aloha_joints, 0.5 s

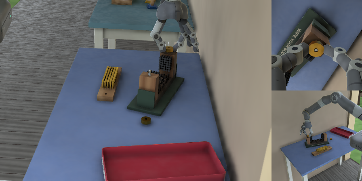R joints -11 56 7 70 -24 64 -7, 722 178 149, 1 0 -100, 99 16 1, 25, tips 0 -27 175, 30 94 177, 0 22 177, -30 95 176. Torso joints 850. Camera 414 -1291 729, 11 88 -46, 99 -11 4
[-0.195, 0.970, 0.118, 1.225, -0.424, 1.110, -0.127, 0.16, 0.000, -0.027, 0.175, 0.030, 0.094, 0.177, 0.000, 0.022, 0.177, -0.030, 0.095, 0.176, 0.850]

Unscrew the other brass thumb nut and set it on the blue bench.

[-0.081, 0.989, 0.319, 1.228, -0.637, 1.138, -1.077, 0.07, 0.000, -0.012, 0.171, 0.030, 0.095, 0.176, 0.000, 0.002, 0.170, -0.030, 0.096, 0.176, 0.850]
